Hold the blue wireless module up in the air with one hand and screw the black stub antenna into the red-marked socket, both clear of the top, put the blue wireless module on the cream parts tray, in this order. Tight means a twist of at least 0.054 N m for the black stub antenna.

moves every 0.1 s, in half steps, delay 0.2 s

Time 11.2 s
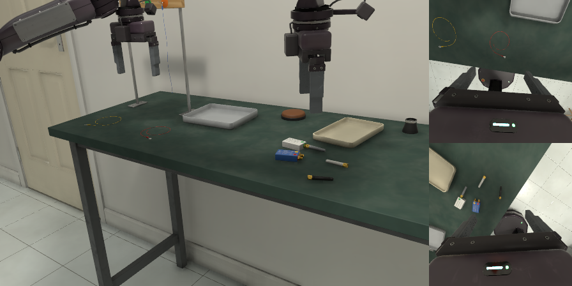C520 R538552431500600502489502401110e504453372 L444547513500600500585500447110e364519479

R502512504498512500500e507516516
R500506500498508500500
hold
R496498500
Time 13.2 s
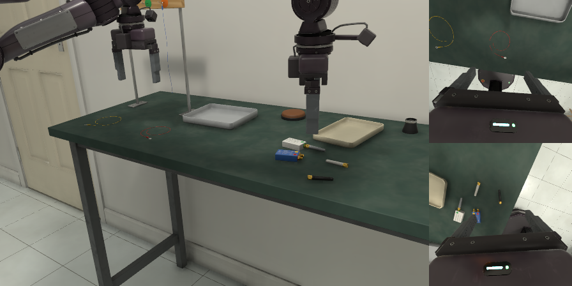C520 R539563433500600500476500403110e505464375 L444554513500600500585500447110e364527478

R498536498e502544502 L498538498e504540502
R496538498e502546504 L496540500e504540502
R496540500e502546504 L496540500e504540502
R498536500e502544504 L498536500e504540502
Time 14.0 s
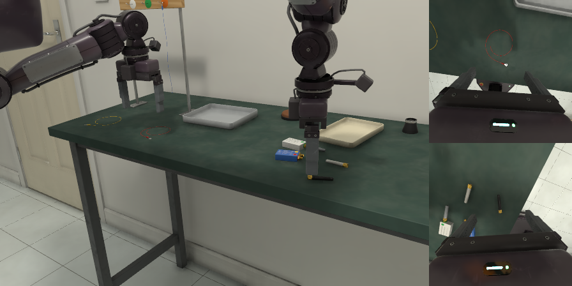C520 R539581433500600500476500403110e505481375 L444571513500600500585500447110e364544479

hold
hold
R498504500500500500460
R496508500500500500460
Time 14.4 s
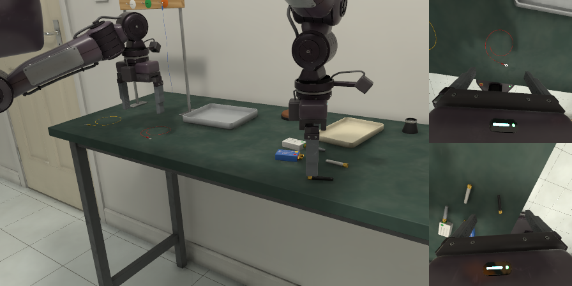C520 R539580433500600500476500403110e505481375 L444571513500600500585500447110e364544479

R496514500500500500460
R498518498
R498522500500500500460
R496520500500500500460
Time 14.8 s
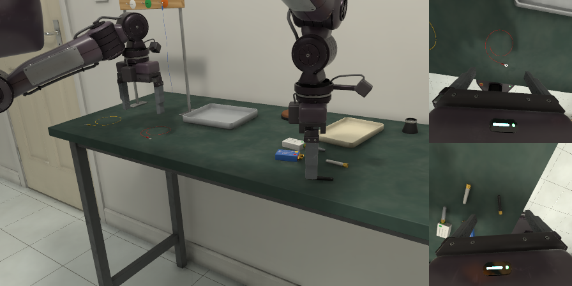C520 R539583433500600500476500403096e505482375 L444571513500600500585500447110e364544479

R496516500500500498460
R498512500500500498464
R498510500
R498508500
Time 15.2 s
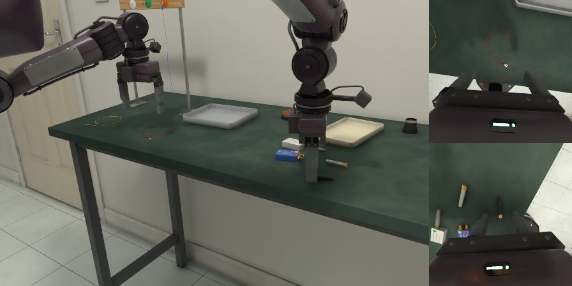C520 R539588433500600500476500403039e505484377 L444571513500600500585500447110e364544479

R496508500
R496506500
R498504500
R498504498
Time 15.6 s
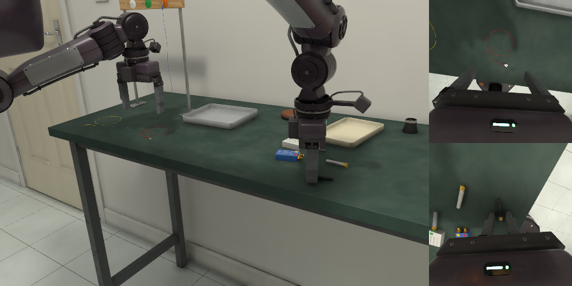C520 R539590433500600500476500403024e506485377 L444571513500600500585500447110e364544479

hold
hold
hold
R498502498500500500476 L498498498500500500460
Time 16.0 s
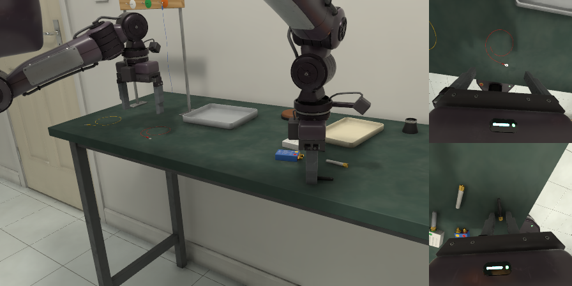C520 R539590433500600500476500403024e506485377 L444571513500600500585500447110e364544479

R498500498 L498498498500500500460
L498500500500500500460
hold
L496498500500500498460
L496498500500500498460
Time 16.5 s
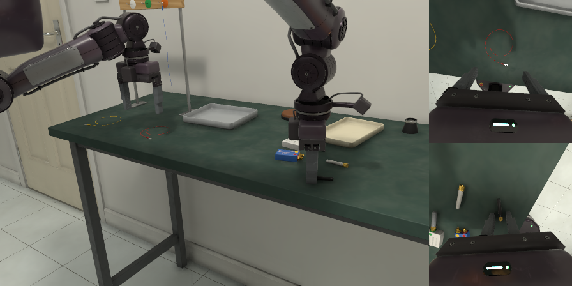C520 R539590433500600500476500403018e506485377 L444571513500600500585500447087e364544479

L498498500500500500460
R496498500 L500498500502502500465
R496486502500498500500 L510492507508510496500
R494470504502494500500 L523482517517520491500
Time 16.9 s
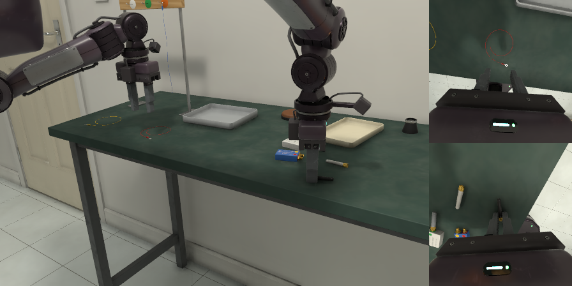C520 R539590433500600500476500403008e506485377 L444571513500600501584500446030e364544479

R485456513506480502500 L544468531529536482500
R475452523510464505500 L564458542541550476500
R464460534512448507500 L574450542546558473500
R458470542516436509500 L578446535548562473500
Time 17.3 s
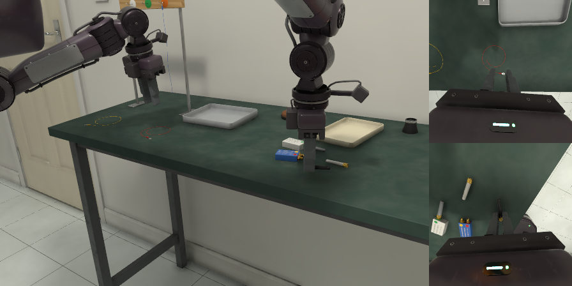C520 R536582436498600504492504400009e505481375 L454565519514597520568505427023e364543484

R453476547518432509500 L579440521549564477500
R455476546520432507500 L576438508549564479500
R453476545522432505500 L574440496547566481500
R453474543524432503500 L571442484547568483500
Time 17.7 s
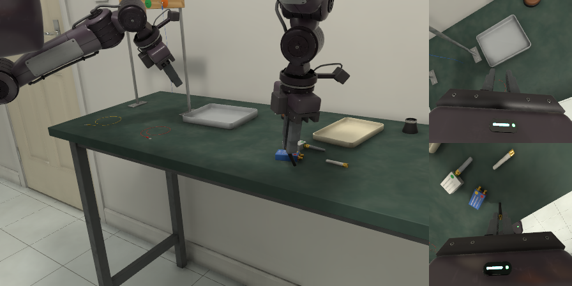C520 R527577446488598513540517410008e505481375 L471553524545581538530527408023e362540495

R453474543526434501500 L564444472547568485500e497474552
R455476544526434499500 L558450461545570487500e499472550
R455476546528434498500 L551458453545570489500
R455474546530436496500 L543466448545570491500
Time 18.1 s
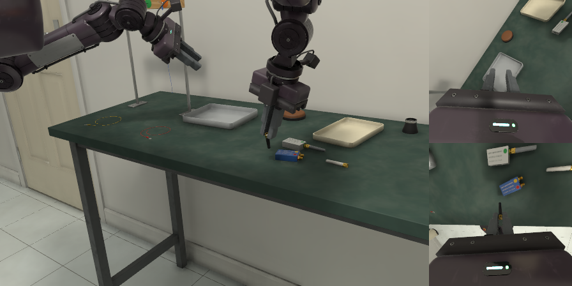C520 R518571456477595522578532446008e505481376 L486541519572561533488558419023e361534506

R453474545532438496500 L533476442542572494500
R453474543534438494500 L524486439540574496500
R453474543537438492500 L511498441538574498500
R455474544537440490500 L499506444538576500500
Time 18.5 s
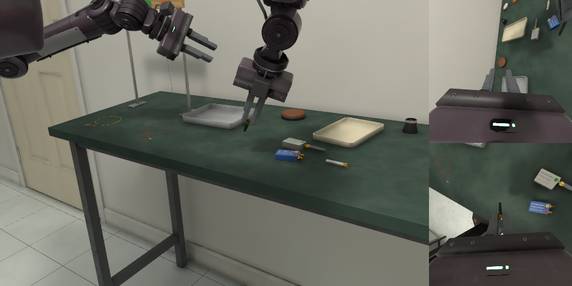C520 R508566466467589531593535497008e506482377 L495536506586551507457580458023e362528514

R455474544539442488500e505502512 L483514449534578502500
R453474543541444488500 L468520456530578504500
R455474544541446488500 L456528465526576507500
R458476540539450488500 L449530473522572509500
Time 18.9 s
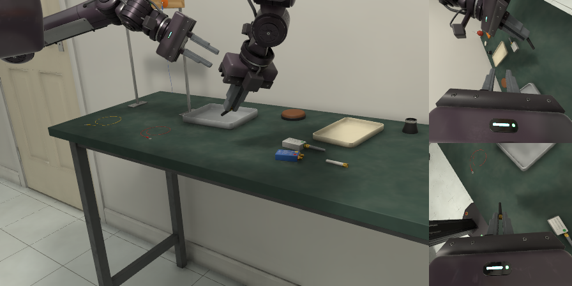C520 R499561476458582540586521547008e507483379 L492539495579554472446584510023e364519522

R468480528531462490500 L459528480514556509500
R479486517520476493500 L477524483508538506500
R488492507510488497500 L499524480506520504500
L515526479
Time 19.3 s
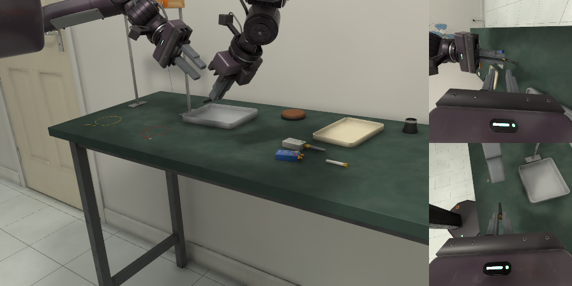C520 R492557483451575544568501573008e507485381 L484546491559563449452578541023e370510526

L519526477
L517522479
L513516485
L509512490
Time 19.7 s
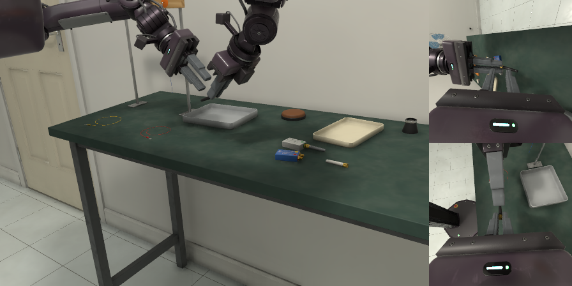C520 R492557483451575545567500574008e507485381 L489552486557564448452576543023e375511523

hold
L498500498
hold
hold
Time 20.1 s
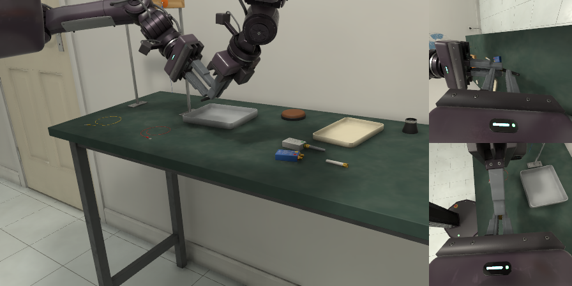C520 R492557483451575545567500574008e507485381 L490553485557564449452577543023e376511522

hold
hold
hold
L494496500
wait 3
L498498498500500500476
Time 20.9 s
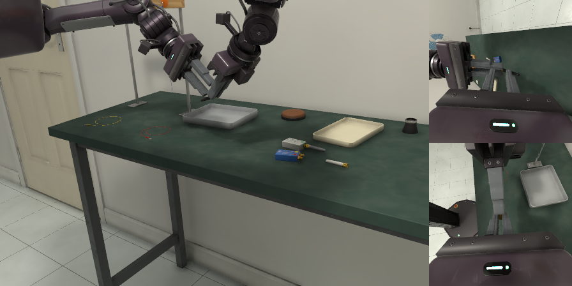C520 R492557483451575545567500574008e507485381 L490553485557564449452577543023e376511522

hold
hold
L496498500
hold
hold
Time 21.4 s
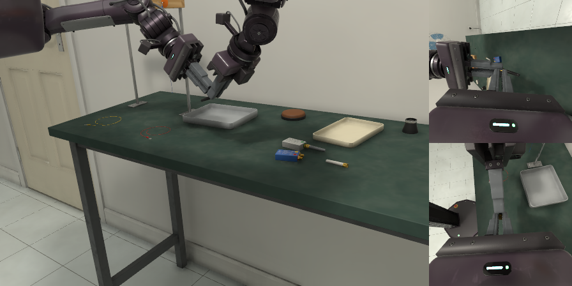C520 R492557483451575545567500574008e507485381 L490553485557564449452576543000e376511522

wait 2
L494494504500500500526
L488488507
L479480515
L475474519
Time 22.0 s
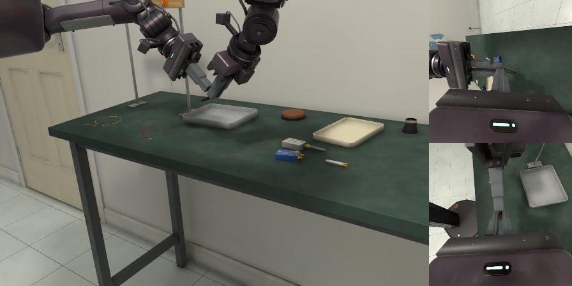C520 R492557483451575545567500574008e507485381 L489552485557565449452576543000e375511523

R494498500504500504500 L473472520498500498500
R494496498509500511500 L471474518496500496500
R492494494515500517500 L471484512491500489500
R488492493521500523500 L472492506485500483500
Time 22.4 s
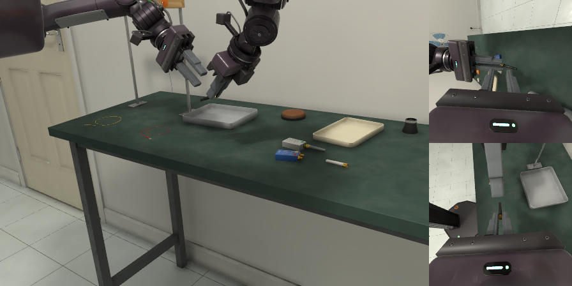C520 R491556483448571547567500574008e507484380 L484547490558563448453578542026e369510526

R488492493524500527500 L472500502481500479500
R488490493526500528500 L474502501481500477500
R488490493526500528500 L476506499479500479500
R488492493526500528500 L478506499481500479500
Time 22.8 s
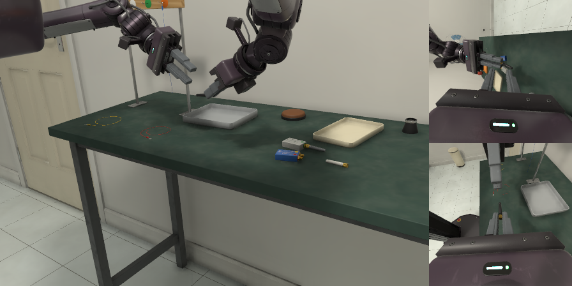C520 R489555482436551557567500574008e505484376 L478546491566547441465588532026e358518525

R488492493524500527500 L482506499485500483500
R488492493522500527500 L488502497491500489500
R490494495519500521500 L494500498
R492496496511500513500 L496500500498500498500
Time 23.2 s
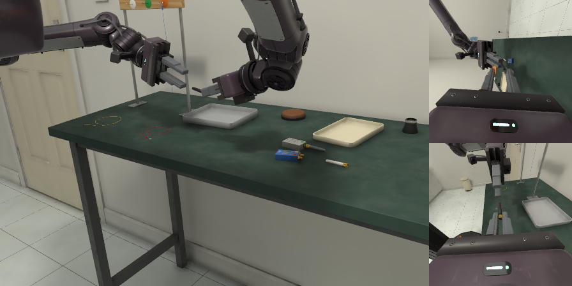C520 R487553480428525564567500575008e505487376 L475548491571532437476595521026e351523522

R494496498506502506500
R496496500
hold
hold
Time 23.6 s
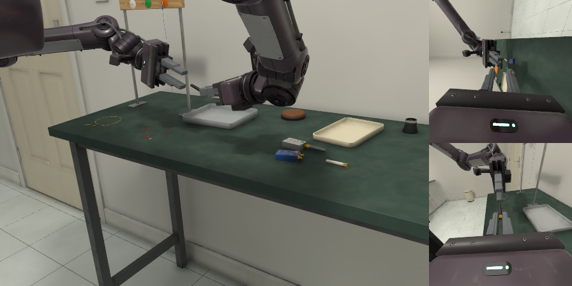C520 R487553480427517566567500574008e504489375 L475548491571531436477595520026e351523522

L498498498
hold
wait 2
L504502492
L511504485
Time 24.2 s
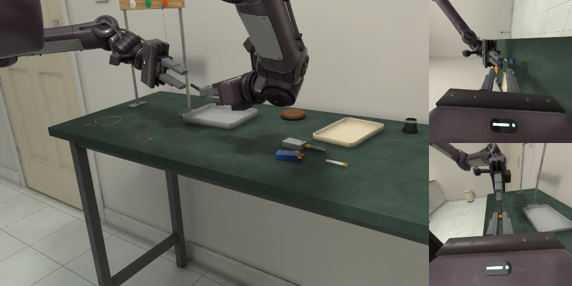C520 R487553480427517566567500574008e504488375 L475548491571531436477595520026e351523522

L519508477
L523510475
L523510477
L519508481
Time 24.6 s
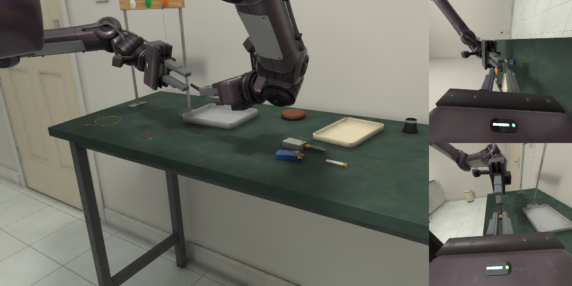C520 R487553480427517566567500574008e504488375 L479550487571531436477595520026e355524520

L513504485
L509502490
L502502494
L498500498
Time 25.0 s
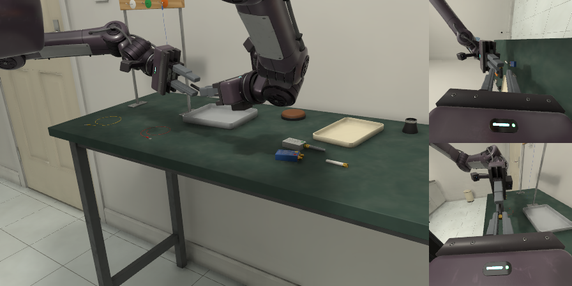C520 R487553480427517566567500574008e504488375 L483551483571531436477595520026e359525518

hold
hold
L496500500500500500474
hold
hold
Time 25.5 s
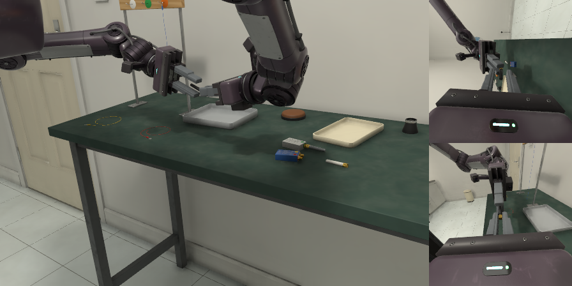C520 R487553480427517566567500574008e504488375 L483552483571531436477595520026e359525518

hold
hold
hold
hold
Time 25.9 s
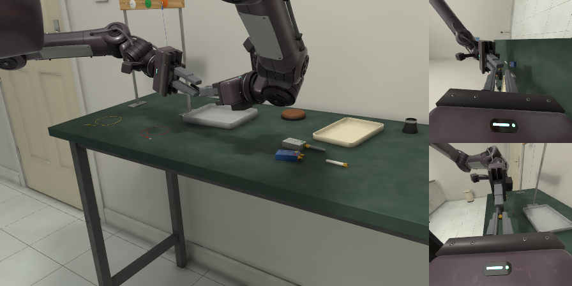C520 R487553480427517566567500574008e504488375 L483552483571531436477595520007e359525518

L498498500
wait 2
R496498498500498500540
R496498498500498500540
R496498500500500500540
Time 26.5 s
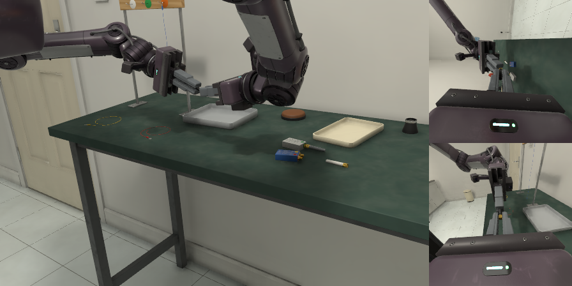C520 R487553480427517566567500574008e504488376 L483552483571531436477595520006e359525518

R496498500500500500540
R498498498500500498540
R498498498500500498527
hold
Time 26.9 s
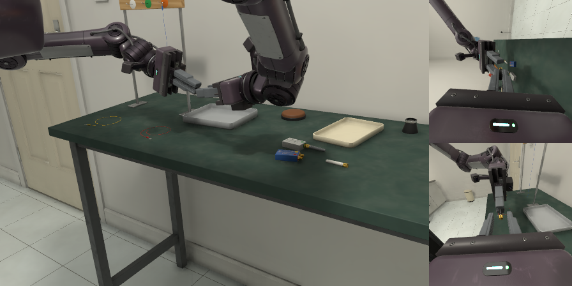C520 R487553480427517566567500574044e504488375 L483552483571531436477595520006e359525518

hold
hold
hold
R502500494
R515506483498500502500
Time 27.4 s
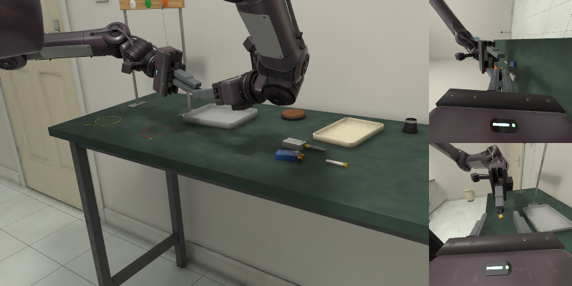C520 R487553480427518566567500574056e504488375 L483552483571531436477595520006e359525518

R530512474488504505500
R542516468471508512500
R544516472453512519500
R539514480436516524500
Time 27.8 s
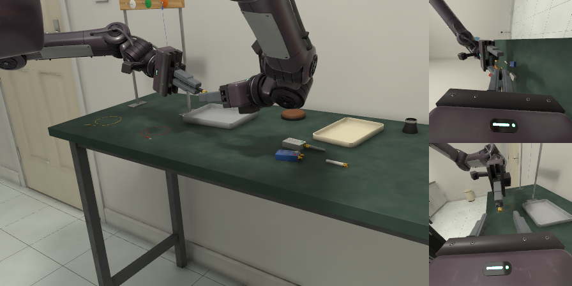C520 R493556475428521566569511572056e504487375 L483552483571531436477595520006e359525518

R535512486428518528500
R533512488428522528500
R531512488428526528500
R533514486428530526500
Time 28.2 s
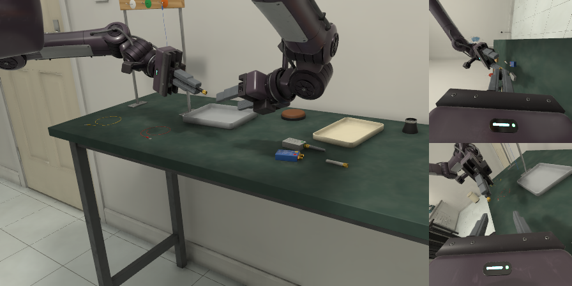C520 R502559471431539561570557543056e505486377 L483552483571531436477595520006e359525518

R535516484429534522500
R533516486431536522500
R533516486433540520500
R533518486433542518500e508504535
